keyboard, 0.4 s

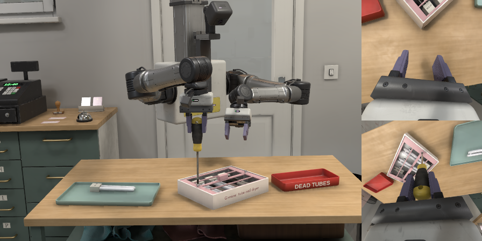R 40 270 1239, 0 100 0, -99 0 13, 31. L 194 370 1553, -19 76 -62, -96 -1 28, 56. Base. Camera 496, -1 19 98, 100 3 0

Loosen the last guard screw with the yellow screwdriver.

R> s2 e46 x9
